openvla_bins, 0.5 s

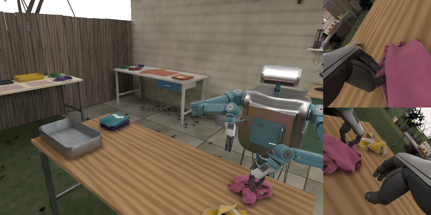R 385 226 1192, -4 95 30, -39 26 -88, 41, tips 15 19 124, 21 75 125, 4 75 125. L 465 397 1034, -2 94 34, 96 -7 25, 5, tips 16 -39 122, 21 -57 123, 4 -61 124. Base. Camera 1576, 2 -94 -34

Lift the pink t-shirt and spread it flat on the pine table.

128 128 128 128 128 128 110 128 128 128 128 128 128 128 128 128 129 128 127 128 128 128 0 128 126 127 127 131 128 128 130 127 128 128 128
